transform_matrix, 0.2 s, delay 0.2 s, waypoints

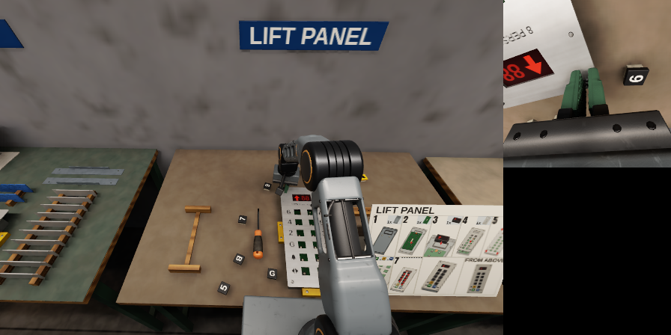R 595 62 54, 0 0 -100, 13 99 0, 8. Base. Camera 21 170 758, 70 3 -72, 4 -100 0
matrix: -0.992 0.129 -0.004 0.595 0.129 0.992 0.005 0.062 0.004 0.004 -1.000 0.054; gripper: 0.008
base: 0.000 0.000 0.000

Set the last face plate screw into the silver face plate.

matrix: -0.712 0.702 0.001 0.595 0.702 0.712 0.005 0.062 0.003 0.004 -1.000 0.052; gripper: 0.000
base: 0.001 0.000 -0.001
